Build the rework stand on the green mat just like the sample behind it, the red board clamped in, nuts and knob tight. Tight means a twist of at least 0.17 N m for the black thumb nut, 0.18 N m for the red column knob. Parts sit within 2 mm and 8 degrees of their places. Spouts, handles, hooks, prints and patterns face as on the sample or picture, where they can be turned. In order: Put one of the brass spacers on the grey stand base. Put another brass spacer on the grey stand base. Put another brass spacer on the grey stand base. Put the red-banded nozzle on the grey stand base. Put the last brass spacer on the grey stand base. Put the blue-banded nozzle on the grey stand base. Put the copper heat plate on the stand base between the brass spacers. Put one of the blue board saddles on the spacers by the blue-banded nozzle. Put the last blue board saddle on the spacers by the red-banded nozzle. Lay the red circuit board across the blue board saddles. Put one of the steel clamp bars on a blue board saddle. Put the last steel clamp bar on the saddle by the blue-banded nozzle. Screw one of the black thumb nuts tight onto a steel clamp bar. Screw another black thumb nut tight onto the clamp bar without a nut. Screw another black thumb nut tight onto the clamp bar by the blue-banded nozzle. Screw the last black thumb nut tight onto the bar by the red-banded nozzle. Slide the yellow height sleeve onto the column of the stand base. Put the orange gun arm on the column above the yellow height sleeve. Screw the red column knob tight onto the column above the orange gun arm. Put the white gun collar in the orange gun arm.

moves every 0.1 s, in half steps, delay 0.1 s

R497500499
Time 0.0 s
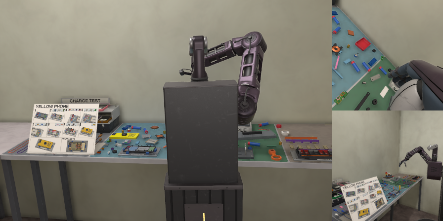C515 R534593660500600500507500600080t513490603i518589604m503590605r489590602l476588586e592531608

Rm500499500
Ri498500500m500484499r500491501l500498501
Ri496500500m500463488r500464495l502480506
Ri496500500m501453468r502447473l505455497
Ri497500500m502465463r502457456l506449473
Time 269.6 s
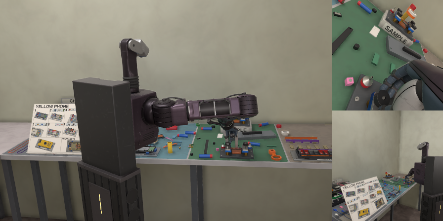C515 R571654650500600501549500587016t507524604i520553605m505552604r492535549l482535545e574586567

Rt513517496r500501498
Rt513516496l500500499
Rt512514496i498492497m500493497
Rt506507499i499496499m500497499
Rt500500499i501500500m500499500r500499501l500500501
Rt500498500i500502500m500502500
Rt501496500i500504500m500504500
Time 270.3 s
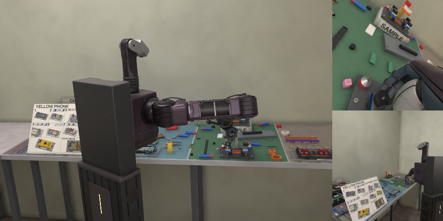C515 R571654650500600501550499586018t506523604i521554606m505553605r492536548l481535544e574586567

Rt503494501i500508500m500507500r500500502l500500501
R498500501t506495501i500505500m500507500r500498503l501499503
Rt505498500m500504500r500499505l500500503
Rl501499504
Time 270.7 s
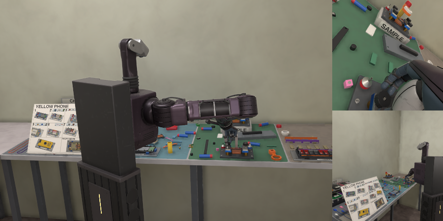C515 R571654650500600501550499586030t510517605i520561606m505560605r492534550l482534546e574586567

Rt503501499r500500503
Rt502501500r500500502l501499502
Rr500500502
Ri500499499
Rt499500500l500500501
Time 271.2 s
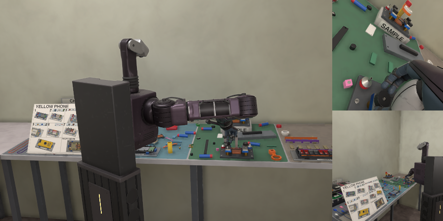C515 R571654650500600501550499586029t513518604i520560605m505560605r492534555l482533550e574586567

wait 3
R499500498499484498500
R500500500499466498500
R500500500498460501500
R500500500498460501500e499480496
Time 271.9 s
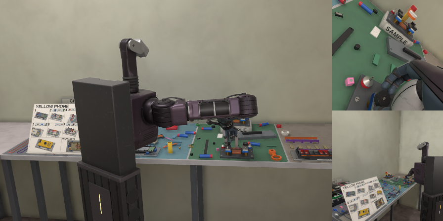C515 R571654650501600500536500593029t513519604i520560605m505560605r492534555l482533550e574585566

R500500500500456500500
R498500501500448500500e500494500
R497500499500442500500
R500500500502440499500
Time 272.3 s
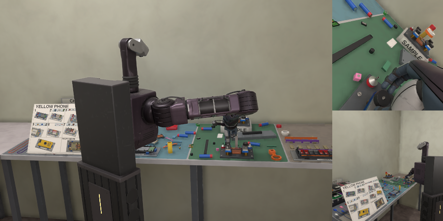C515 R571654650500600499503501600029t512519604i520560605m505560605r492534555l482533550e574583566

R498500501502440499500
R497500499500440500500
R497500499500440500500
R496498501500442500500t500500501
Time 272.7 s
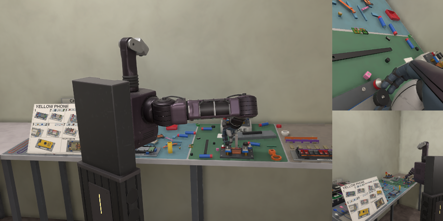C515 R572654650500600500461500592029t512519604i520560605m505560605r492534555l482533550e574589568

R496498501500464500500
R496498501502486499500
hold
Rt500500499
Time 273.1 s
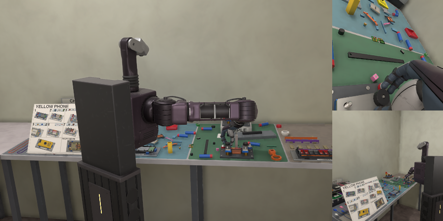C515 R571654650500600501442500581029t512519605i520560605m505560605r492534555l482533550e574591570

Rt500507499i500496500m501496500
hold
R499500498t500505500i500496500m500495500
Rt500499500i500496500m500495500
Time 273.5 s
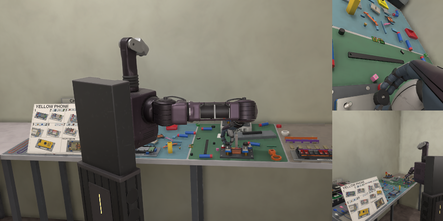C515 R571654650500600501442500581022t512522604i520557605m506557605r492534555l482533550e574591570

Rt500501500i499500500m499500500
R498500501t501507498i499497499m500498499r500500499l500500499
Rt502515496i499494499m500495498r500500497l500500498
Rt502518494i499492498m500493497
Ri499491498l501500498
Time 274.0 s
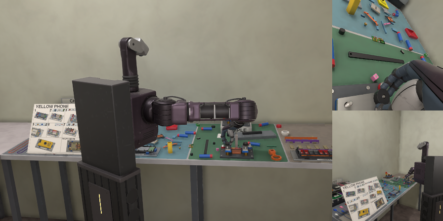C515 R572654650500600501442500581017t513525604i520556605m505554604r492534553l482533548e574591570

Rt501517495i499490497m500493497r500500498l501500498
Rr500500498
R497498499498504501500r500500498l500500498
R497498499498508501500r500500498l500500498
R497500499500512500500
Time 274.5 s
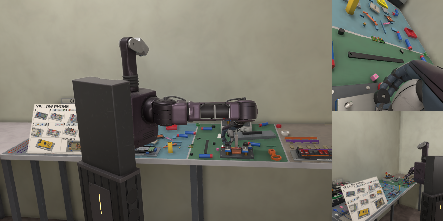C515 R572654650500600500444500583017t512525604i521555605m506554604r492534550l482533546e574591570

R497498499502516499500t502517495r500500498l500500498
R498498501500520500500
R498500501500518500500
R498500501500512500500t504512497i498494499m499496499r499501499l500501499
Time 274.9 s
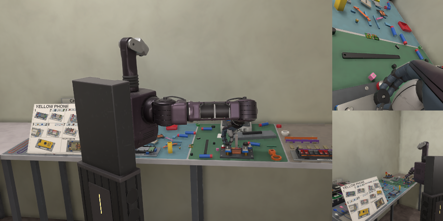C515 R571654650500600500455500589017t511525604i521555605m506554604r492534549l482533544e574590568

hold
hold
R497500499499514498500t505515495i498492497m500494498r500501499l500501499
R497500499499530498500t505516495i498491497e502478489
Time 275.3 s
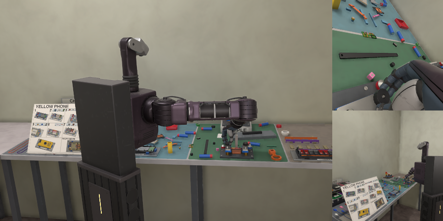C515 R572654650500600500460500592017t511525604i520555605m505553604r491535548l482534543e574589567

R497500499500538500500t505514495i499492497m500495498r500501499
R497498499502540499500t506512497i499493498m500496499
R497500499502540499500t507514496i498492498m500495498r500501500
R497500499500538500500t508516495i498491497
